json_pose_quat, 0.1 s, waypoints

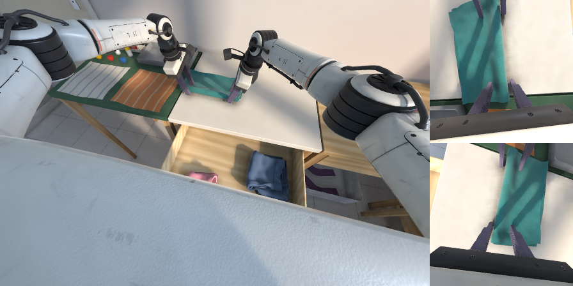R 644 72 823, 19 30 -94, 98 0 20, 47. L 648 271 821, 19 -15 -97, -98 0 -19, 49. Base. Head 14 60. Camera 134 16 1275, 48 12 -87, 25 -97 0
{"right": {"position": [0.644, 0.072, 0.823], "rotation": [0.037, -0.686, -0.706, -0.175], "gripper": 0.047}, "left": {"position": [0.648, 0.271, 0.821], "rotation": [0.017, -0.697, 0.706, -0.121], "gripper": 0.049}, "base": [0.000, 0.000, 0.000], "head": [0.251, 1.051]}

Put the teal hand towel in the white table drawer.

{"right": {"position": [0.644, 0.073, 0.820], "rotation": [0.047, -0.689, -0.705, -0.161], "gripper": 0.033}, "left": {"position": [0.652, 0.270, 0.819], "rotation": [0.005, -0.699, 0.706, -0.109], "gripper": 0.033}, "head": [0.249, 1.049]}
